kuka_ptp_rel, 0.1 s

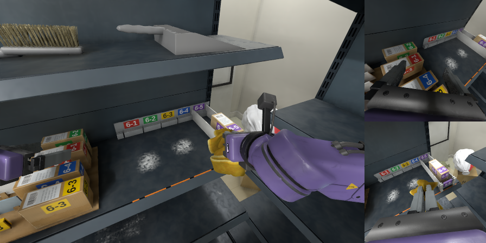R joints 130 56 84 138 37 94 53, 471 -127 1122, 87 8 -49, 9 -100 0, 9. L joints 80 113 120 136 81 51 3, 462 359 1077, 83 -22 -52, -26 -97 0, 94. Torso joints 664. Base. Head 0 34. Camera 139 1 1399, 82 0 -57, 0 -100 0

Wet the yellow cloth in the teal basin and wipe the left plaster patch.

R: GRIP(5.0)
SET_base({forward 0.0, left 0.0, turn_left 2.54})
